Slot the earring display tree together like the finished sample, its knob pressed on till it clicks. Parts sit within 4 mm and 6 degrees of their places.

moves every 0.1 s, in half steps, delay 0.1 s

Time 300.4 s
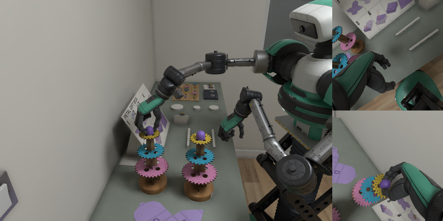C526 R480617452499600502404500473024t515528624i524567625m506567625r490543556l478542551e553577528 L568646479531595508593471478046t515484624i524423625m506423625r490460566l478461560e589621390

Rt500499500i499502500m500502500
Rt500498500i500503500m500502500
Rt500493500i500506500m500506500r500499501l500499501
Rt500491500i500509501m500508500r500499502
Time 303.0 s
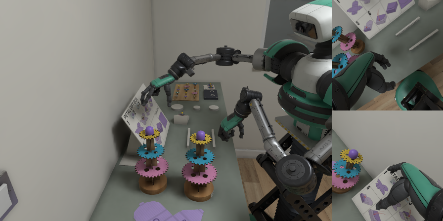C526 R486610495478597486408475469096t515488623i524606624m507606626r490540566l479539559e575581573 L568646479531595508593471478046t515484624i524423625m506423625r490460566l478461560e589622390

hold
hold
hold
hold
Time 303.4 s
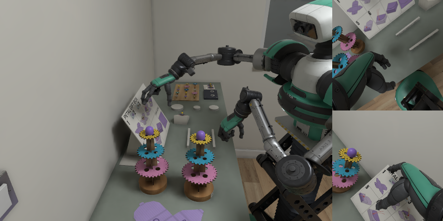C526 R486610497478596485409474469096t515488623i524606624m507606626r490540566l479539559e576581575 L568646478532595508593471478046t515484624i524423625m506423625r490460566l478461560e589622390

hold
hold
hold
hold
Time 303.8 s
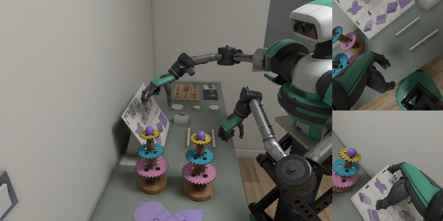C526 R486610497478596485409474469096t515488623i524606624m507606626r490540566l479539559e576581574 L568646479531595508593471478046t515484624i524423625m506423625r490460566l478461560e589622390

hold
hold
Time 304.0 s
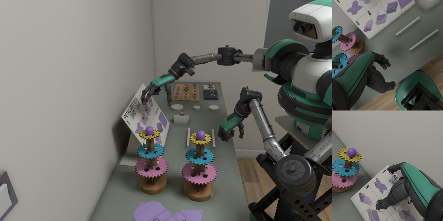C526 R486610497478596485409474469096t515488623i524606624m507606626r490540566l479539559e576581574 L568646479531595508593471478046t515484624i524423625m506423625r490460566l478461560e589622390

hold
hold
hold
hold
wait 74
done
